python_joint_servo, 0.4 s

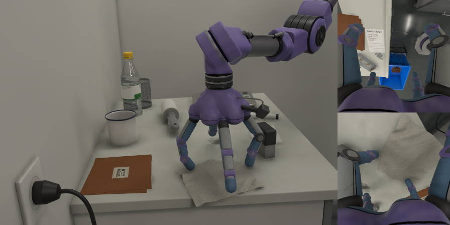R joints 47 6 51 46 -122 88, 729 -327 19, -1 0 -100, 65 -76 0, 116, tips 0 -67 179, 146 0 157, 0 69 179, -144 0 159. L joints 55 0 61 112 158 -158, 737 258 187, 0 0 -100, 0 -100 0, 195, tips 0 110 179, 110 0 179, 0 -110 179, -110 0 179. Camera 1394 99 408, -72 -62 -32, -64 77 -6
right.servo_j([0.818, 0.106, 0.890, 0.803, -2.127, 1.528])
right.gripper.move(0.116)
right.move_thumb(0.000, -0.067, 0.179)
right.move_index(0.146, 0.000, 0.157)
right.move_middle(0.000, 0.069, 0.179)
right.move_ring(-0.144, 0.000, 0.159)
left.servo_j([0.965, 0.000, 1.067, 1.948, 2.752, -2.765])
left.gripper.move(0.195)
left.move_thumb(0.000, 0.110, 0.179)
left.move_index(0.110, 0.000, 0.179)
left.move_middle(0.000, -0.110, 0.179)
left.move_ring(-0.110, 0.000, 0.179)

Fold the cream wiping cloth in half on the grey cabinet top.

right.servo_j([0.820, 0.157, 0.876, 0.839, -2.127, 1.282])
right.gripper.move(0.051)
right.move_thumb(0.000, -0.039, 0.174)
right.move_index(0.135, 0.000, 0.166)
right.move_middle(0.000, 0.031, 0.171)
right.move_ring(-0.135, 0.000, 0.166)
left.servo_j([0.965, 0.000, 1.067, 1.946, 2.753, -2.766])
